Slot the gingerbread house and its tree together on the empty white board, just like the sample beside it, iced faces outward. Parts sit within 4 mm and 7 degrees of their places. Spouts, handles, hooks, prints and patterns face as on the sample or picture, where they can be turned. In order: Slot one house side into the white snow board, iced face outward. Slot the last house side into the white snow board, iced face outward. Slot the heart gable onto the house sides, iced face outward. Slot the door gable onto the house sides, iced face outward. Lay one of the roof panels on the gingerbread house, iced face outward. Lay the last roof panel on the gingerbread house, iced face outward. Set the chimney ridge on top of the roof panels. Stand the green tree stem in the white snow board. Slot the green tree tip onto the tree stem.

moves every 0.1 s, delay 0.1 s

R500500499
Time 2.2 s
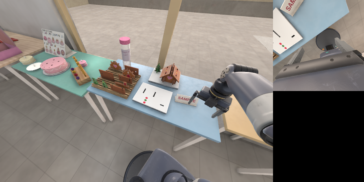C550 R587607314500600499574499433110e553522240 E542550

B500502501
B501508503
R500499500 B501517506
B502525509
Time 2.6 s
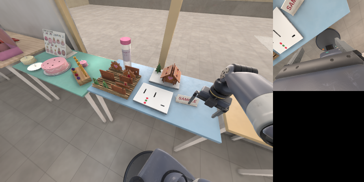C550 R586607314500600500574500433110e553522241 E542550

B503533512
B503540514
B503547516
B504553519
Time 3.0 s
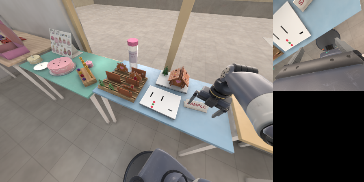C550 R587607314500600500574500433110e555522238 E542550

B504558521
B504562522
B505567524
B505569525
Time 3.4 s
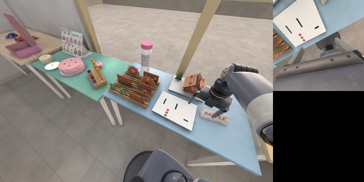C550 R587607314500600500574500433110e553522241 E542550

B505570525
B504571525
B505571525
B505569525
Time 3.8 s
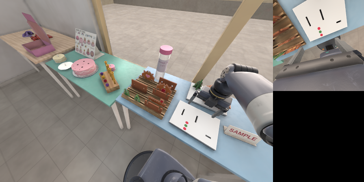C550 R587607314500600499574499433110e556522237 E542550

B505567524
B504564523
B504559521
B503553519
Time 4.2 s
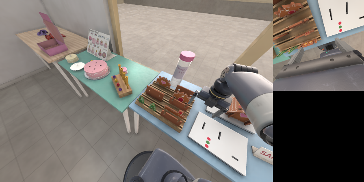C550 R587607314500600499574499433110e554522240 E542550

B503548518
B503542515
B503535512
B502527510
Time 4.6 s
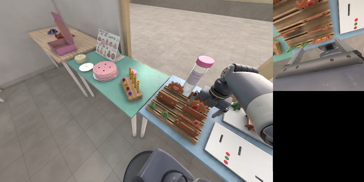C550 R587607313500600499574499433110e555522239 E542550

B502518507
B501510504
hold
hold
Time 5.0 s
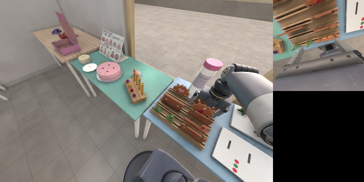C550 R587607313500600499574499433110e553522240 E542550

hold
hold
E499500
E485501
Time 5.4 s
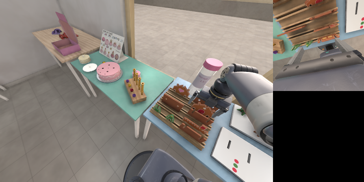C550 R587607314500600499574499433110e553522240 E542550

E458502
E424504
E392506
E370507
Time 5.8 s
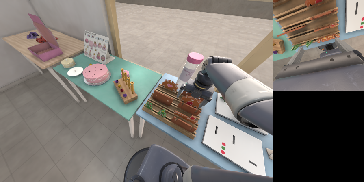C551 R556606338500600500592499461110e549522257 E523551

E361508
E368507
E389506
E422504
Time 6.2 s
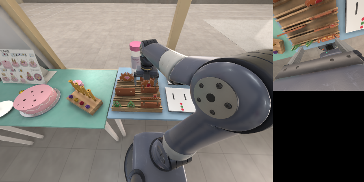C552 R500606352501600500600499509110e532521278 E495553

hold
hold
hold
hold
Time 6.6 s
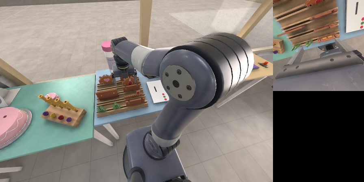C553 R483606351501600500597499524110e525521282 E486553

hold
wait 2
R502500499500497500460
R504500498500494500460
R505499498500489500460
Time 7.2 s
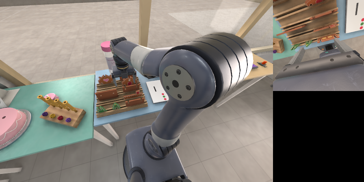C553 R483606351501600500595499530091e525521282 E486553

R506499497500484500460
R508500496500482500460
R509500495500481500460
R508500495500481500500
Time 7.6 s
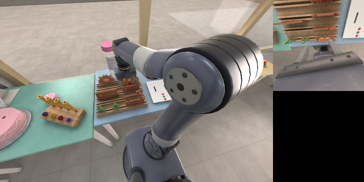C553 R486606349501600500585499552060e527521280 E486553

R508499496500481500500
R508499496500480500500
R508500496500480500500
R508500495500481500500
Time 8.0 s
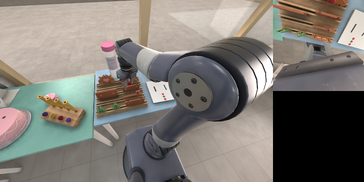C553 R489606347500600500566500575038e528521277 E486553

R508500495500481500500
R508500496500481500500
R508500496500480500500
R508499496500480500500
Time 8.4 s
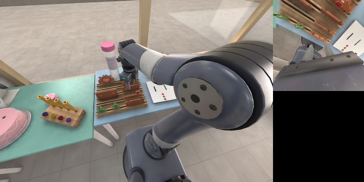C553 R492606346500600500542500591038e530521274 E486553

R508500495500481500500
R508505496500481500500
R508511496500481500500
R508520496500481500500
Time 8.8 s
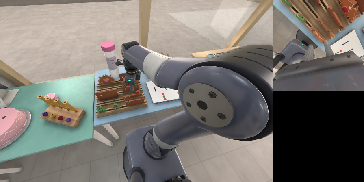C553 R496609343500600500510500599038e531521272 E486553

R507529496500481500500
R507535496500481500500
R507538496501482500500
R506537497501486500500
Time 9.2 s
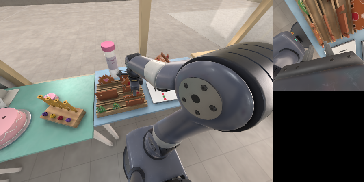C553 R498623342500600500485500599038e529521276 E486553

R504533498500490500500
R502524500500495500500
R501515500
R501506500
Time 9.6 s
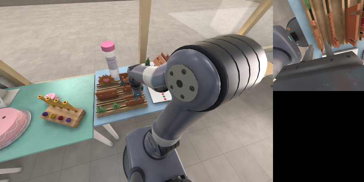C553 R499634341500600500476500597038e527521282 E486553

hold
hold
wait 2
R498503499500499500484
R496507499
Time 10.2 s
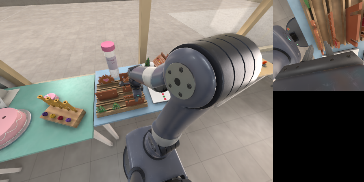C553 R499635341500600500476500597028e526521282 E486553

R497513500
R499517501499500500500
R500520500
R500520500
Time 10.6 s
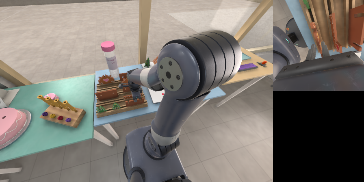C553 R498641341500600499475501597022e523522288 E486553

R500515500
R500508500
R501503500
hold
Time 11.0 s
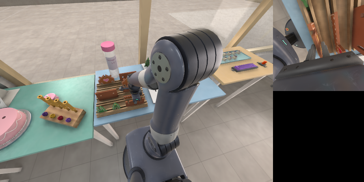C553 R498646341500600499475501597022e522523292 E486553

hold
R500499499500500500485
hold
hold
R501500500
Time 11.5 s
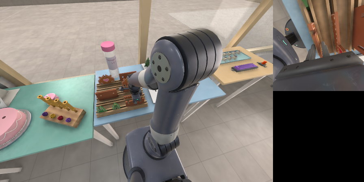C553 R498646341500600499475501597022e522523292 E486553

hold
hold
hold
hold
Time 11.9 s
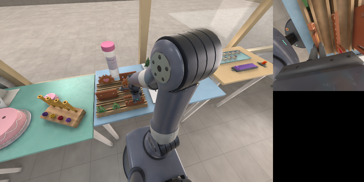C553 R498646341500600499475501597008e522523292 E486553

R501500500500500500497
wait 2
R500493500
R501485500
R502473500
R504463501500502500500
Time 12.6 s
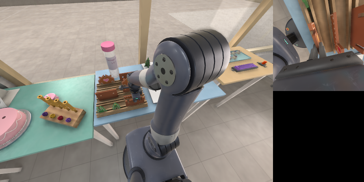C553 R498640341500600499475501597008e524522287 E486553

R510457506500507500500
R517457511500511500500
R523466515500515500500
R527478517500518500500
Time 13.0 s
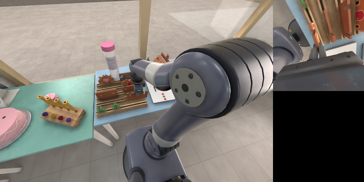C553 R506621347500600500494500600008e529521277 E486553

R529489519500519500500
R530496520500520499500
R529500520500520499500
R529501519500519500500
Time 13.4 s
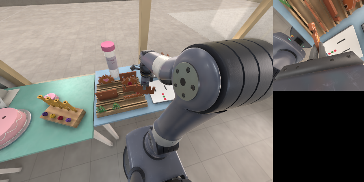C553 R518620355500600499524501597008e529521281 E486553

R529500519500519500500
R530500519500520499500
R530499519501520499500
R529500519501519500500
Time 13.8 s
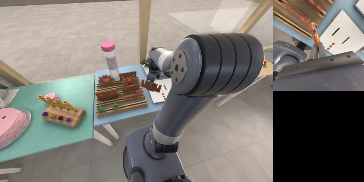C553 R530620362500600500548500588008e530522287 E486553

R528500519500519500500
R529500519500519500500
R530499519500519499500
R529499519500519499500
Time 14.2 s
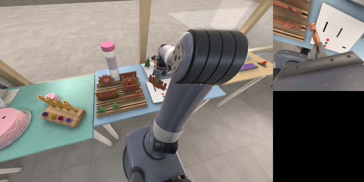C553 R542620371500600499571500570008e533523296 E486553

R528500519500519500500
R529501519500520500500
R529505518500520499500
R529511518500519499500
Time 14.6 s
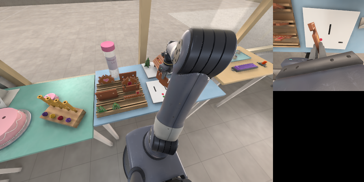C553 R556622380500600499590500543008e537526304 E486553

R528521518501518500500
R526529517501517500500
R519533512500513500500
R512531508500508499500
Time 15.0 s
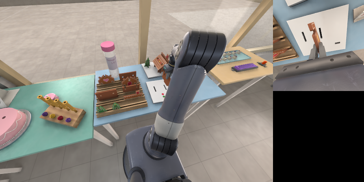C553 R565633386500600499597501524008e543532316 E486553

R505521503501504499500
R502511500
R500504499
hold
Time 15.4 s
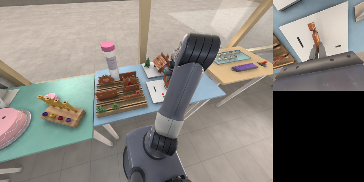C553 R567639387501600500598500520007e545534319 E486553

hold
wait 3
R500498499
hold
hold
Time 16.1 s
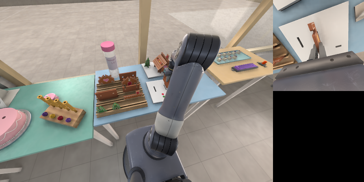C553 R567639387501600500598499520007e544534319 E486553

hold
R500501499
R500503499
R500505500
R500505500
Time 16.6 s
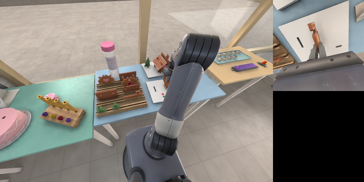C553 R567640387501600500598499520007e545534319 E486553

R500505500500500501500
R500505499
R501505499
R500505499
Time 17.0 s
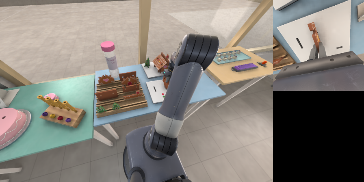C553 R567643387500600500598500520007e545535321 E486553

R500504500
R500504500
R500505500
R500506499
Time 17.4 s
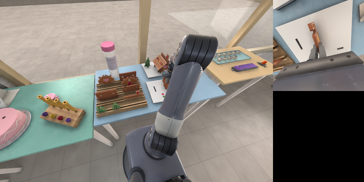C553 R567645387500600500598500520007e546536322 E486553

R500505499
R500505499
R500504499500500500509
hold
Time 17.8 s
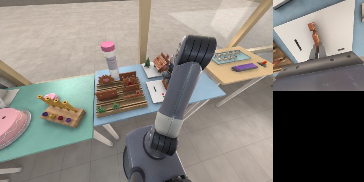C553 R567647387500600500598500520016e546537323 E486553

hold
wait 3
R500494500500500500521
R500487499
R499475499
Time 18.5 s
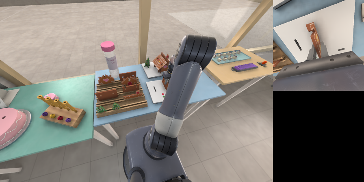C553 R566645387500600500598500520025e545536321 E486553

R497469499500502500500
R490475498500506500500
R482487496500510500500
R473495495499515500500
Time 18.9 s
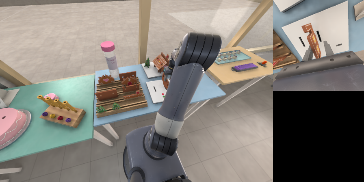C553 R564635386500600500599500514037e542532316 E486553

R467498495499518500500
R465499495500519500500
R465499494500519500500
R465499494500520500500
